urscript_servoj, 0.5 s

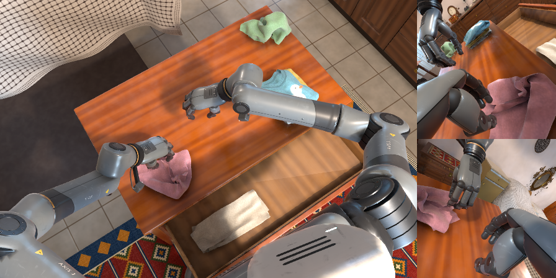R joints 24 52 -39 109 67 -48 -19, 551 -126 873, 8 10 -99, 50 85 13, 36, tips 17 20 123, 26 73 125, 6 74 124, -15 74 121. L joints 85 48 -128 95 6 11 69, 500 48 817, 0 0 -100, -17 99 0, 22, tips 16 -28 123, 25 -66 125, 6 -66 125, -14 -67 121. Torso joints 694. Base. Camera 144 73 1834, 32 -17 -93, -50 -86 -1
servoj([0.4140, 0.9021, -0.6892, 1.9009, 1.1624, -0.8363, -0.3232]) # right
rq_move(158) # right
set_thumb([0.017, 0.020, 0.123]) # right
set_index([0.026, 0.073, 0.125]) # right
set_middle([0.006, 0.074, 0.124]) # right
set_ring([-0.015, 0.074, 0.121]) # right
servoj([1.4808, 0.8355, -2.2315, 1.6513, 0.1024, 0.1979, 1.2122]) # left
rq_move(197) # left
set_thumb([0.016, -0.028, 0.123]) # left
set_index([0.025, -0.066, 0.125]) # left
set_middle([0.006, -0.066, 0.125]) # left
set_ring([-0.014, -0.067, 0.121]) # left
set_torso([0.694])
set_base([0.000, 0.000, 0.0000])

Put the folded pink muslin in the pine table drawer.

set_thumb([0.017, 0.021, 0.123]) # right
set_middle([0.006, 0.074, 0.125]) # right
set_ring([-0.015, 0.075, 0.121]) # right
servoj([1.4120, 0.8029, -2.2021, 1.6021, 0.1039, 0.1846, 1.1826]) # left
set_thumb([0.017, -0.027, 0.123]) # left
set_index([0.026, -0.066, 0.125]) # left
set_middle([0.006, -0.067, 0.125]) # left
set_ring([-0.015, -0.067, 0.121]) # left
set_base([0.000, 0.000, 0.0004])
